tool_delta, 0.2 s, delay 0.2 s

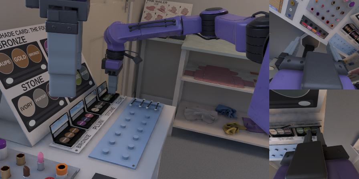R -45 378 936, 0 100 1, 14 -1 99, 20. L -76 115 329, 0 100 0, -13 0 99, 94. Base. Camera 409, 4 37 93, 99 -10 0

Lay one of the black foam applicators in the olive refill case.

R455478483500500430500 L500500500 B500500500
